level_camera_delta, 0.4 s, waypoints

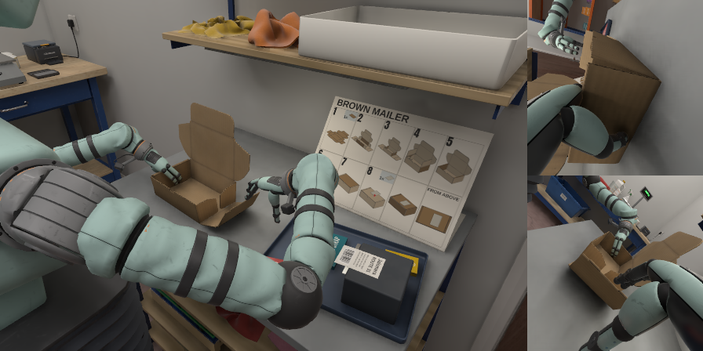R -7 519 699, -20 96 19, -72 -28 64, 81, tips 13 -11 103, 18 86 105, 4 90 105. L -287 597 946, 44 87 22, -74 21 64, 5, tips 10 -33 102, 18 -49 104, 4 -52 104. Base. Camera 1415, 0 52 85, 100 1 0

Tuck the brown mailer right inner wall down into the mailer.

R501525500504500506500t500500501i500503498m500500500 L502513501501500500496t504490497i500508497m500502499 B500500500
